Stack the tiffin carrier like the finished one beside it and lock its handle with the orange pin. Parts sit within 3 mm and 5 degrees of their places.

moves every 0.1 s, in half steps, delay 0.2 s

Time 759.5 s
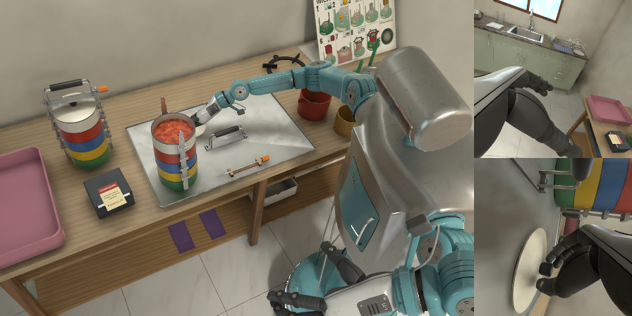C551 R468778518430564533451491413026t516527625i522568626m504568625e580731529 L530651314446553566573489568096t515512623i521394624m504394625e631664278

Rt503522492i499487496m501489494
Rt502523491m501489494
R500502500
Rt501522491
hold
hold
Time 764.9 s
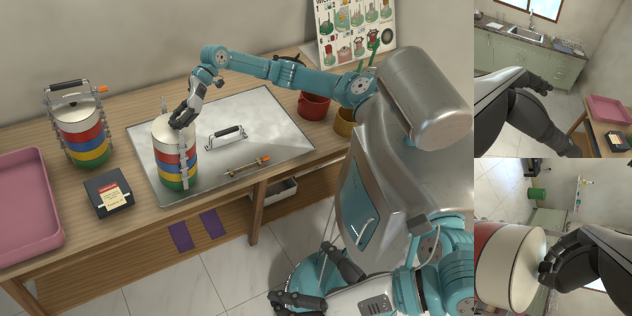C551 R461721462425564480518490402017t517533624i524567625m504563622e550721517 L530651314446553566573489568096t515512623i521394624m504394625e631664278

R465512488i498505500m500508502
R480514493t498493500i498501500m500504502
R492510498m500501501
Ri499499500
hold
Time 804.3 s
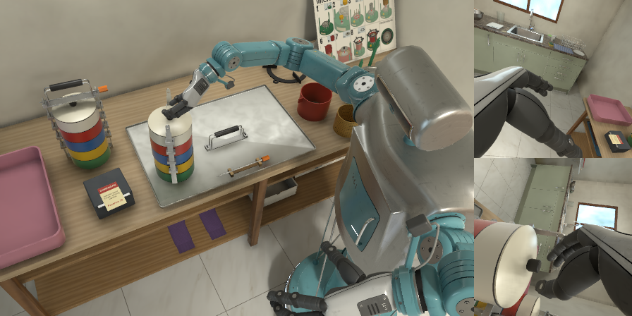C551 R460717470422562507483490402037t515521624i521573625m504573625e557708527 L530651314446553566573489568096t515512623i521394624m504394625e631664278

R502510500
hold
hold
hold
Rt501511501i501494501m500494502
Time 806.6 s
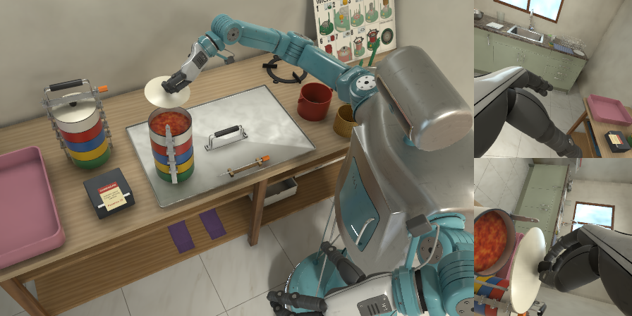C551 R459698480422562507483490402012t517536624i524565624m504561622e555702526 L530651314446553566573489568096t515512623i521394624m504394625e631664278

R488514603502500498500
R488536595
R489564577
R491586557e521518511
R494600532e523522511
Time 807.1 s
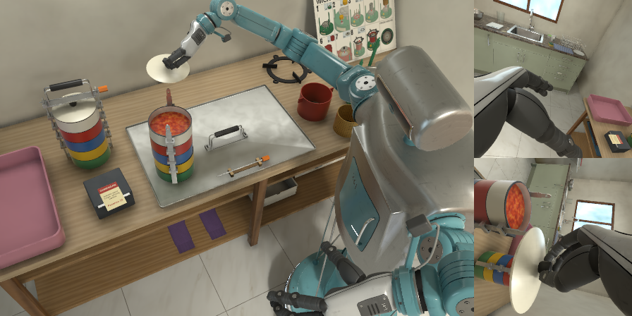C551 R456702507422563507483490402012t517536624i524565624m504561622e559701529 L530651314446553566573489568096t515512623i521394624m504394625e631664278

R497606516500502498500e521524509
R500608506e516526505
R500608500e512530501
R502608496e510532497
R504610494
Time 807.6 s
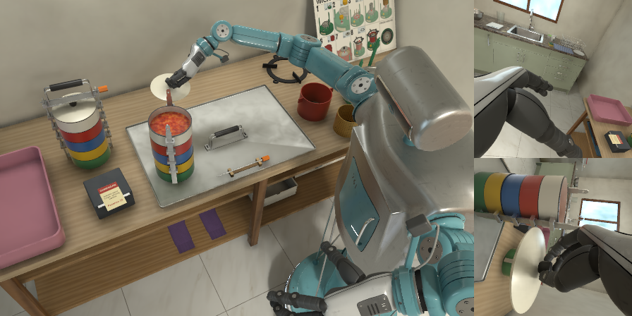C551 R455729514423563508483490402012t517536624i524565624m504561622e564707531 L530651314446553566573489568096t515512623i521394624m504394625e631664278

R504608496
R506608496
R504600496502500498500
R504592498
R504576498
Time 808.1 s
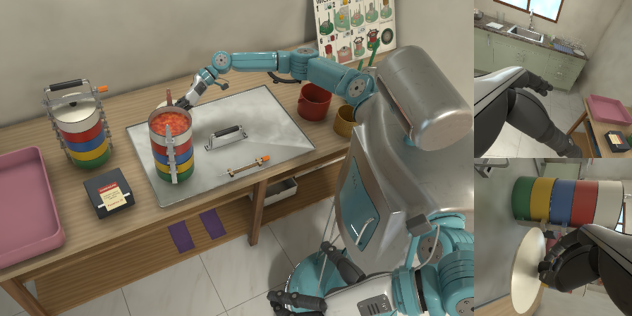C551 R456759512423563508483491402012t517536624i524565624m504561622e565718529 L530651314446553566573489568096t515512623i521394624m504394625e631664278

R504560500e495526484
R502542500e493516488
R500532500e493514488
R500524500e495512490
R500516500e496508494
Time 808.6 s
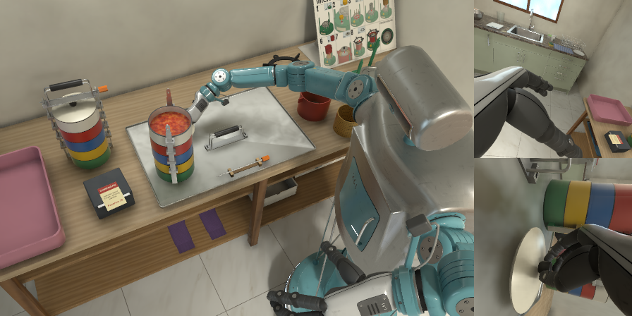C551 R457776512423564508482491402012t517536624i524565624m504561622e564727524 L530651314446553566573489568096t515512623i521394624m504394625e631664278

R500508500
hold
R500506500
hold
R500506500500500500500t501516494i498490497m501492495
Rt500506498i499497499m500497498
Rt500499500i500501500m500501500
Rt500499500
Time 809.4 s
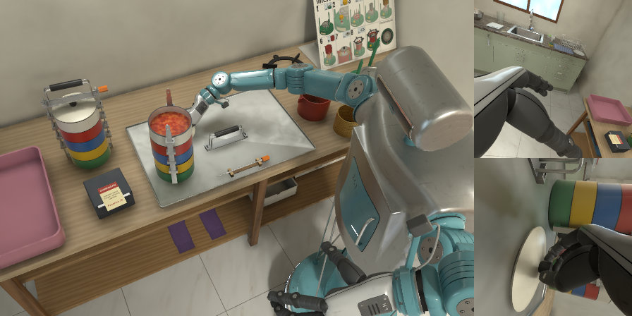C551 R457778512423564508482491402012t517536624i524566624m504561622e563729522 L530651314446553566573489568096t515512623i521394624m504394625e631664278

R500500500t500498500i500501500m500502500
R500482500t500498500i500502500m500503500
R500462500t500492500i500506500m500508501
R496444500492508498500t499487500i499509500m500510502
R492436498482514499500i498507501m500508503
R484418495480518499500t499493500i498503501
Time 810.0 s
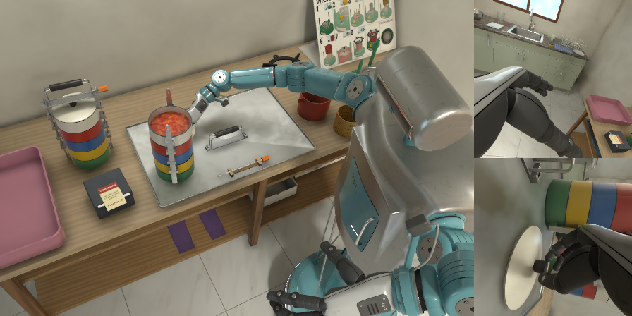C551 R457774512423564508482491402020t517532624i524570624m504565622e564727524 L530651314446553566573489568096t515512623i521394624m504394625e631664278

R478402493480518499500t499497500i498499500
R475394489482516499500i499497500e493452516
R477394483484514499500i499497500e491452513
R477394481482514499500e490458507
R477396477480516499500e488462503
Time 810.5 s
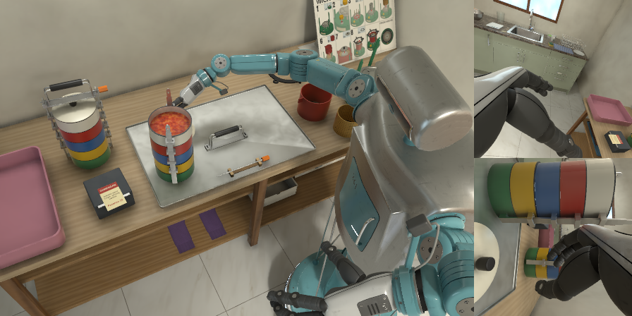C551 R452751511425566509468476409038t516521624i522575625m504573625e564718528 L530651314446553565573489568096t515512623i521394624m504394625e631664278

R480396471480518499500
R484396465478520499500
R488400461474522500500
R491408456472524500500
R499422454470524498500
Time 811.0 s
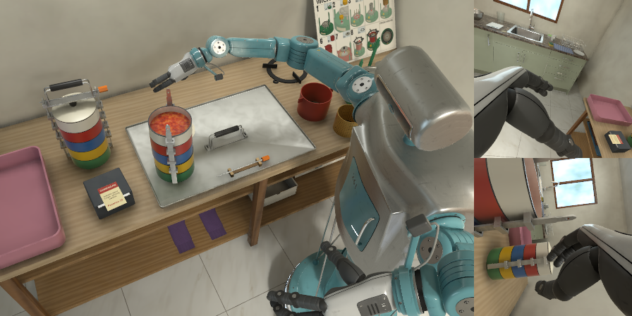C551 R447723504427568509454461420038t515520624i521573625m504573625e561707530 L530651314446553565573489568096t515512623i521394624m504394625e631664278

R507436451470524498500
R515452451470524500500
R521466449470526500500
R533486448470526498500
R543504449472526498500
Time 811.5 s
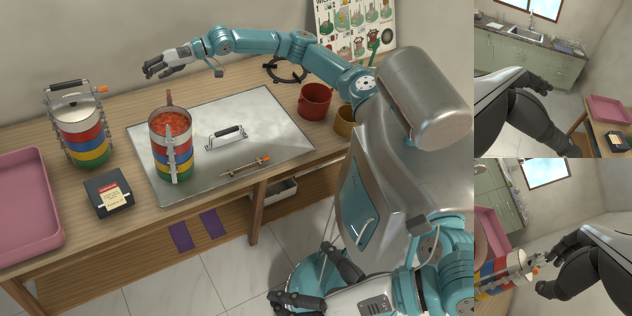C551 R447704491429571506438443445038t515520624i521573625m504573625e559702529 L530651314446553565573489568096t515512623i521394624m504394625e631664278

R555526451472526498500
R565546452472524500500
R570558460474522500500
R566562466476520499500
R557556475480516499500e516516505
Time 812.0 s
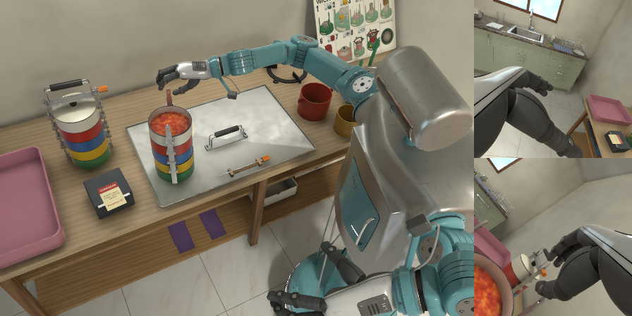C551 R460707478431573504429434477038t515520624i521573625m504573625e562708530 L530651314446553566573489568096t515512623i521394624m504394625e631664278

R545548479484512499500e510512501
R531536486490510499500
R519522491494506498500
R508510498496504498500
R502504500
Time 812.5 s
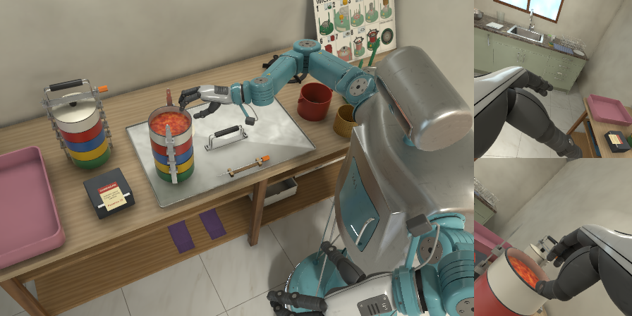C551 R474721471432573502427432499038t515520624i521573625m504573625e566713531 L530651314446553566573489568096t515512623i521394624m504394625e631664278

hold
hold
R500514500t500502500i500498500m500498500
R502530502500498500500i500499500m501500500
R502540502t501512498i500493499m500497499
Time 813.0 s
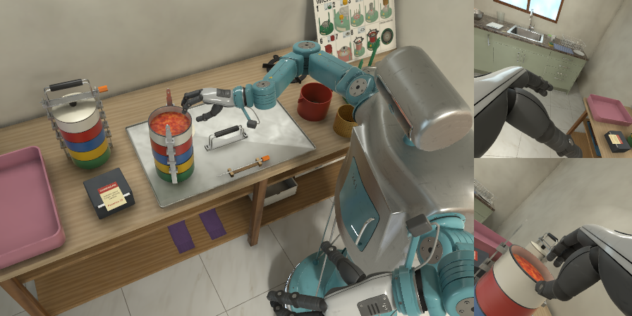C551 R475722470432573501427432501038t515520624i521573625m504573625e566713531 L530651314446553566573489568096t515512623i521394624m504394625e631664278

R500538500t500503500i500497500m500498500
R500532498t500509499i500494499m500497500
R500522500t499497501i500501501m500500501
Rt500503500i500498500m500499500
Rt499495501i500502501m500500501
